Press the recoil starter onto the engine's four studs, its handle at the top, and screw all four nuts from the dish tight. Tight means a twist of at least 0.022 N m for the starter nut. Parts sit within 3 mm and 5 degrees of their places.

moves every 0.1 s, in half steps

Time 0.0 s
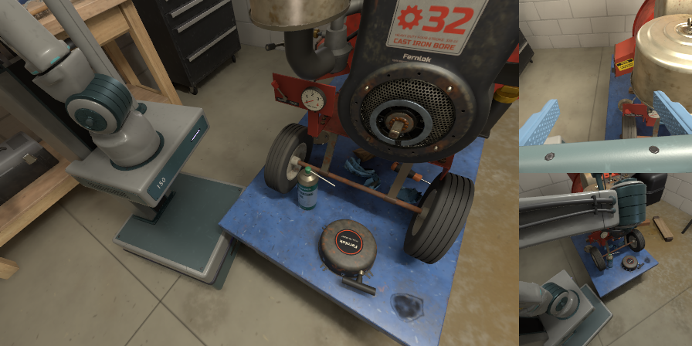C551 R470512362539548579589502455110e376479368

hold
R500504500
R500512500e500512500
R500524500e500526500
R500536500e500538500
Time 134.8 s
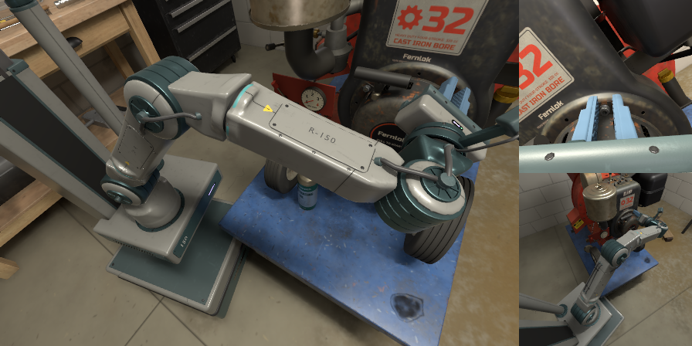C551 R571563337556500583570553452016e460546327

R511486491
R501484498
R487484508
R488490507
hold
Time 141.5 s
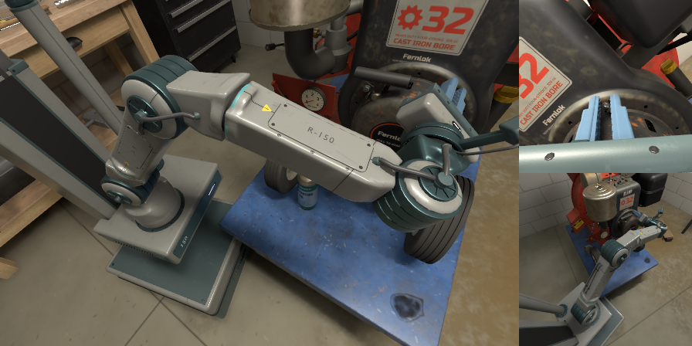C551 R571563338557500582563564456011e460545327

R497500501500500500500
hold
hold
R500500500510500514500
R500500500518500527500
R500500500513498521500
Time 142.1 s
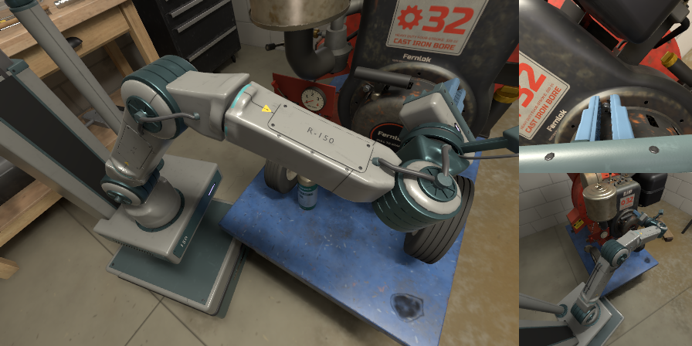C551 R571563337557500582555574462011e460545327

hold
hold
R497498501500500500515
R497498501500500500504
hold
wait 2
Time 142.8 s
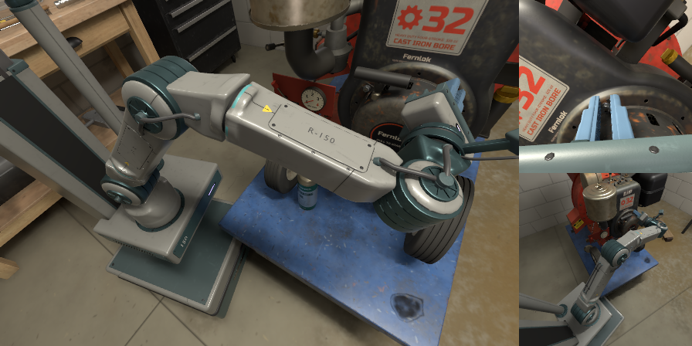C551 R571563337557500582554575463011e460545327

hold
R500500500498500496500
R500500500485500476500
R499498502468500454500
R497498501460500442500
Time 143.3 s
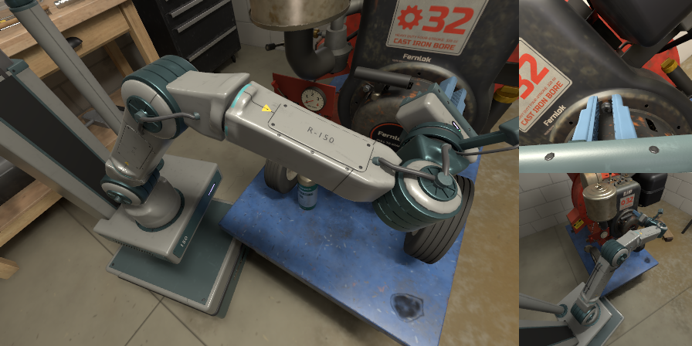C551 R571563338556500583563565457015e460545327

R497498501461500443493
R500500500476500464500
R499498502
R500500500498500499496
R500500500500500500500
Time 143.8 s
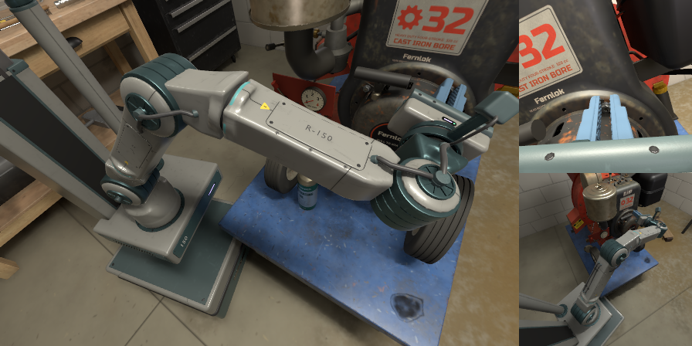C551 R570563338557500582578530446010e459545328

R500500500500500500496
hold
hold
R500500500512500518500
R501500498524500533500
R500500500518500524500
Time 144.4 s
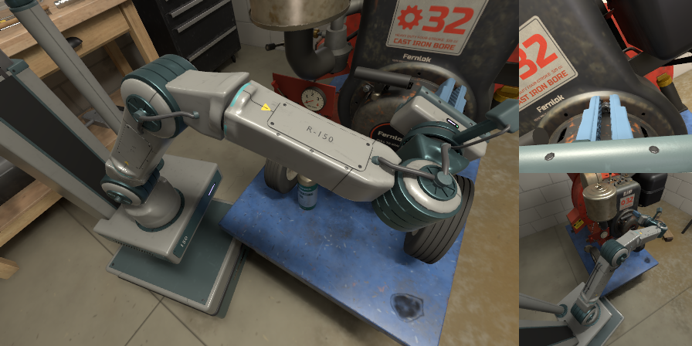C551 R570563338556500583573547450010e460545327

hold
hold
R500500500510500517500
R500500500520500531500
R500500500516500523500
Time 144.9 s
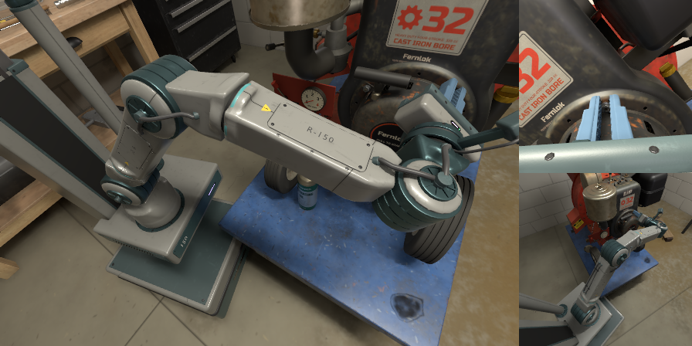C551 R571563338557500582565562455010e460545327

hold
hold
R500500500512500515500
R500500500521500529500
R500500500516500523500
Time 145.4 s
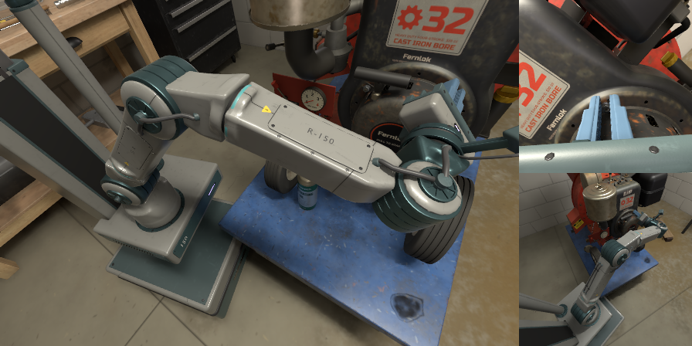C551 R571563337557500582555574462010e460545327

hold
hold
R499498502500500500514
R499498502500500500505
R500500500496500495500
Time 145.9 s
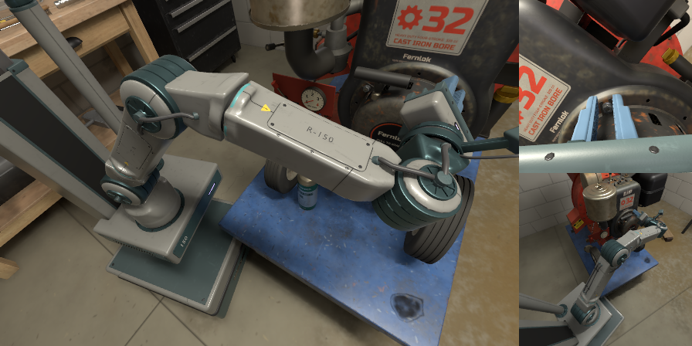C551 R571563338557500582554575463015e460545327

R503502495480500472500e508506506
R507500493468500452500
R512492493476500464500
R512484493490500486500
R500484500
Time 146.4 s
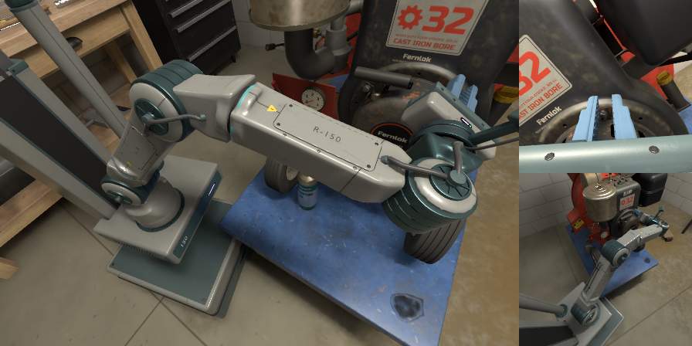C551 R573561336556500583570552452015e462547327

R486484510
R482498512
R488514507
R501518498
R512520493
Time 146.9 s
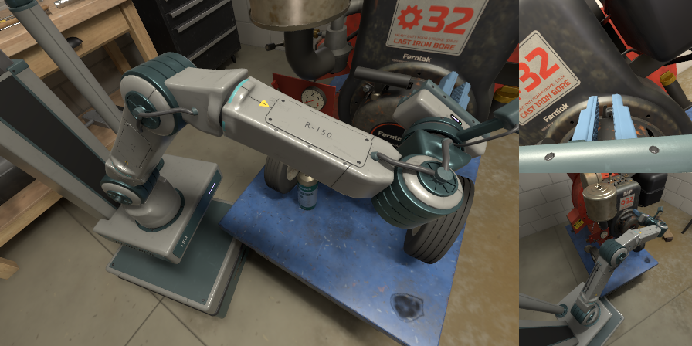C551 R570561338557499582570552452015e460545328

R514510490
R511488491
R501484498
R487484508
R483498510
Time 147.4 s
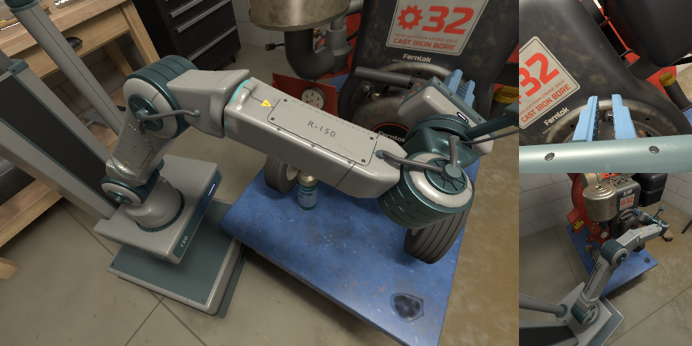C551 R571560337556500583570553452015e460546328

R490514508
R503518499
R509518494
R513504492
R511488491
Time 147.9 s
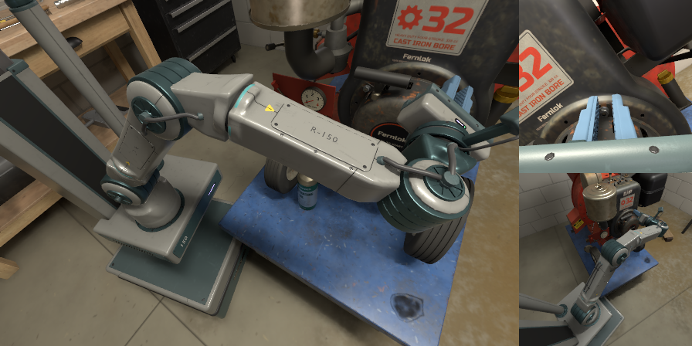C551 R572562337556500583570553452015e461546327

R505488496496500495500
R492490504492500487500
R487502508490500483500
R488514507490500486500
R494514506494500491500
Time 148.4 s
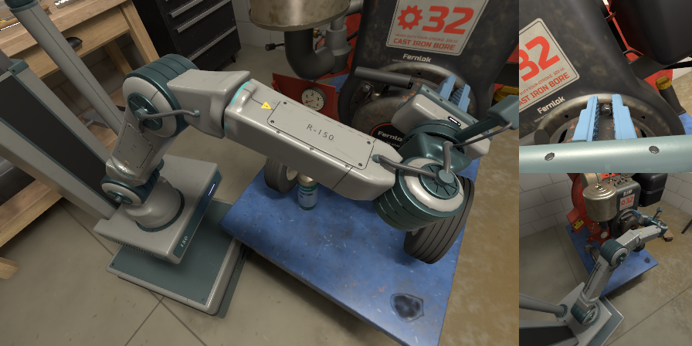C551 R570563338557500582575541448015e460545328

R498506503498500496494
hold
R500500500500500500495
hold
hold
R498500499500500500496
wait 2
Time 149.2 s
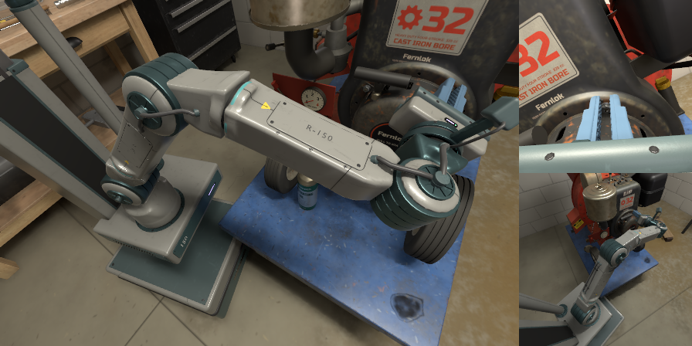C551 R570563338557500582575540448010e460545328

R500500500518500527500
R501502498532500548500
R500500500524498536500
R498500499510500514500
hold
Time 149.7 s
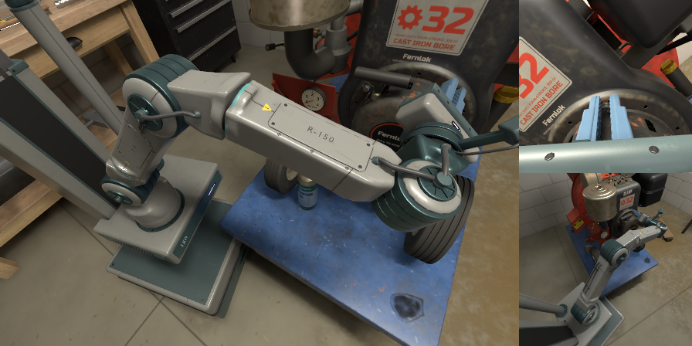C551 R571563338557500582563564456010e460545328

hold
R498500499510498514500
R500500500518498527500
R497500501513500521500
R497500501504500508500
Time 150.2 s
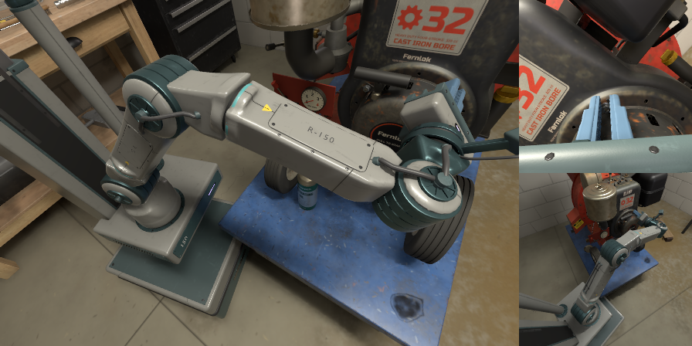C551 R571563337557500582554575462010e460545328

hold
hold
R497498501500498500514
R497498501500498500505
hold
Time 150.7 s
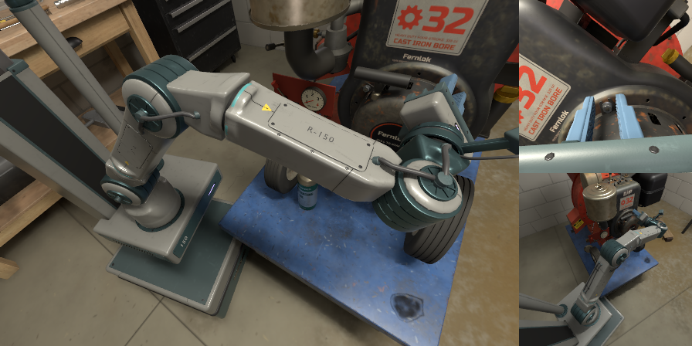C551 R570563338556500583554575463014e460545328

hold
hold
hold
R503500499490500486500
R506500494472500459500
R509496494470500455500
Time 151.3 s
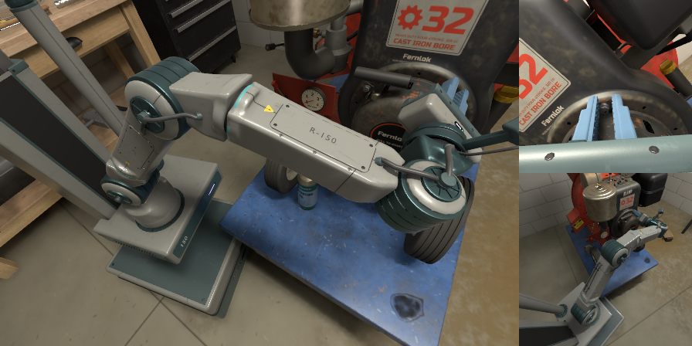C551 R571563337556500583567559455015e461546327

R510488492483500474500
R506484494
R493482503
R483490510
R485508512
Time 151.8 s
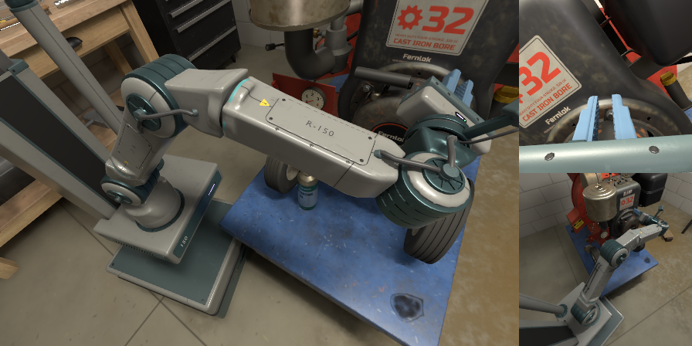C551 R570560338556500583570553452015e460545328

R495518504
R508518496
R513516492
R513494492
R506486494
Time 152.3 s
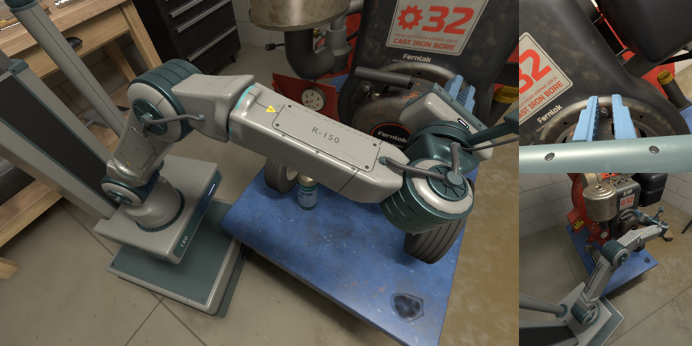C551 R572562336556500583570553452015e461547327

R493482503
R484490509
R485506512
R495518504
R508520496
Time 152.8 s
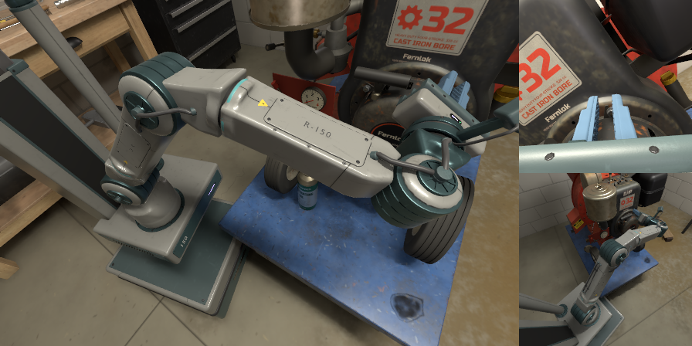C551 R570561338557499582570552452015e459544328

R514516490
R513494492
R509486494497500498500
R497488501492500490500
R489498505490500486500
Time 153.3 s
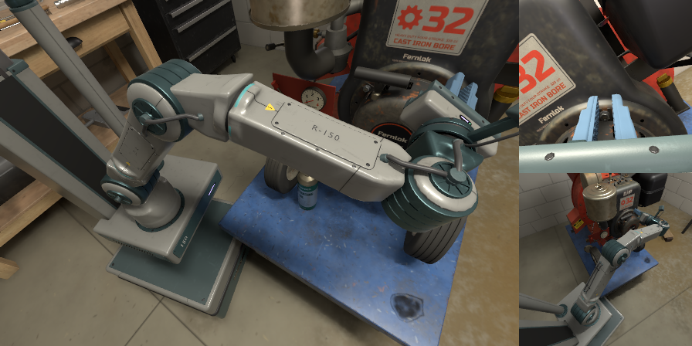C551 R572561337556500583573548451015e461547327

R487510508490500483500
R491514506492500487500
R495510504
R499504502500500500494
hold
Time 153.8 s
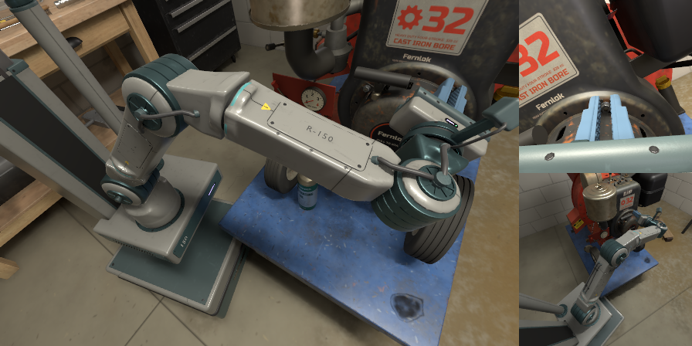C551 R570563338556500583575541449011e460545328

R500500500500500500495
hold
R500500500500500500496
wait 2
R500500500517500526500
R501500498531500547500
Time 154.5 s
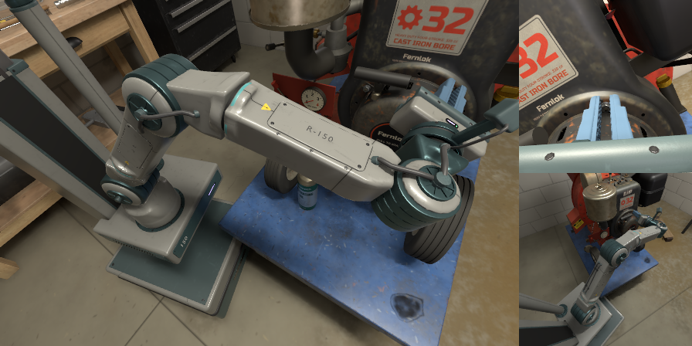C551 R570563338557500582572548450010e460545328

R500500500524500536500
hold
hold
R499500502500500500500
R499500502503500502500
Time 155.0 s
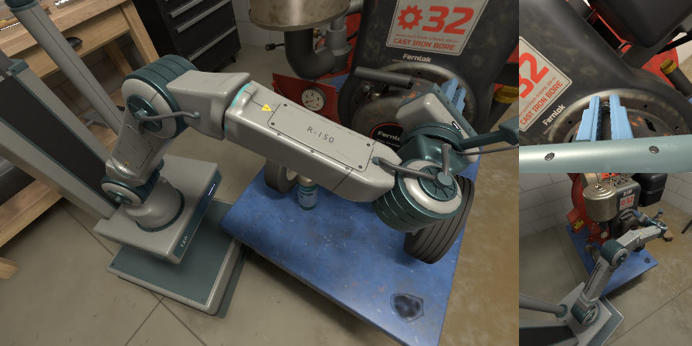C551 R571563337557500582563564456010e460545328

R499500502510500514500
R500500500517500526500
R500500500514498519500
hold
R499498502500500500500
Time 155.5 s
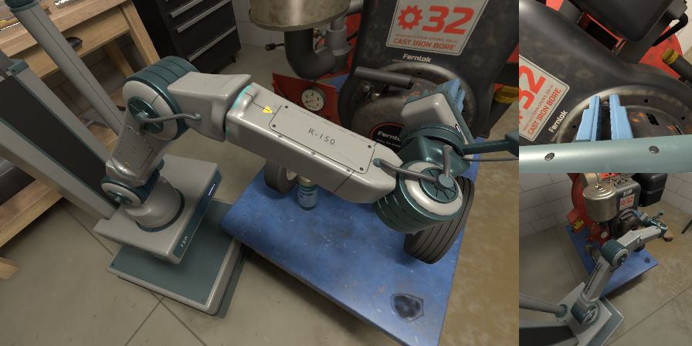C551 R571564337556500583554575463010e460546327

hold
hold
R499498502500500500514
R499498502500500500506
R500500500498500496500
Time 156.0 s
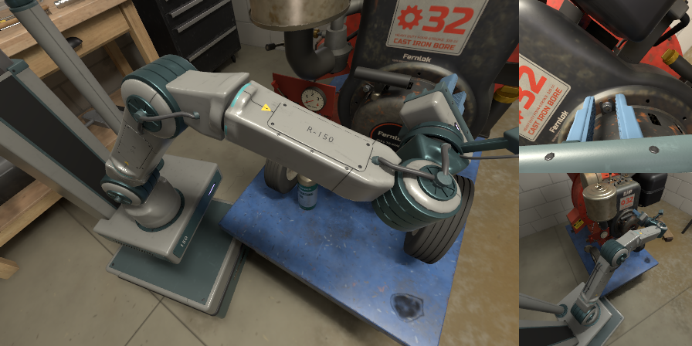C551 R571563338557500582554575463015e460545327

R503502495482500473500
R507500493466500453500
R510492492474500463500
R509484494
R500484500
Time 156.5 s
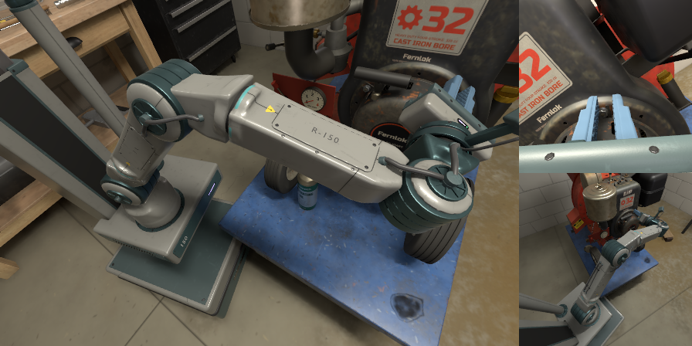C551 R572562337557500583570553452016e461547327

R487484508500500500500
R485498512
R490514508
R503518499
R510518492
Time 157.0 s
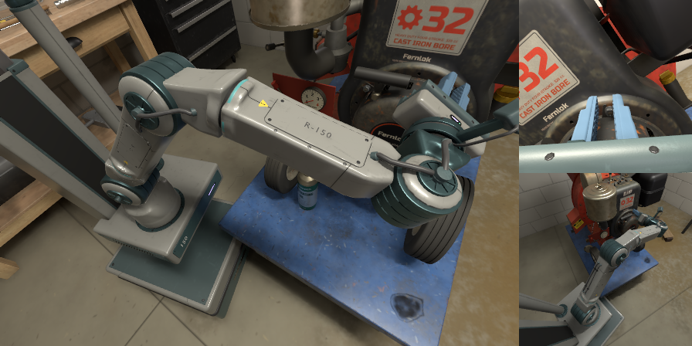C551 R571562338557500582570553452016e460545328

R514502490
R510486492
R500484500
R487486508
R483500510
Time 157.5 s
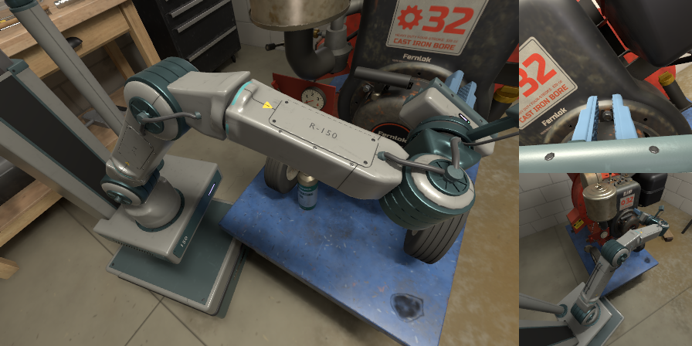C551 R571560337557500582570553452016e460545327

R488512507
R503518499
R512520493
R516512491
R510488492
